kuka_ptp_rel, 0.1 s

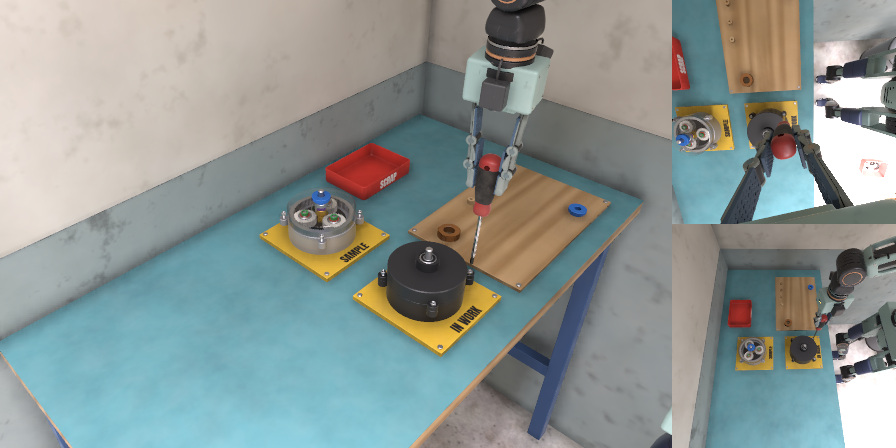R joints -38 12 -39 111 9 59 73, 443 31 1109, 0 1 -100, -98 -21 -1, 31. Torso joints 417. Base. Camera 83 720 1583, 56 -57 -60, -72 -70 -1

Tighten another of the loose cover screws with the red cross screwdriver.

PTP_REL {A1 1.70, A2 0.41, A3 1.82, A4 -1.20, A5 -0.21, A6 0.70, A7 -10.84}
GRIP(0.0)
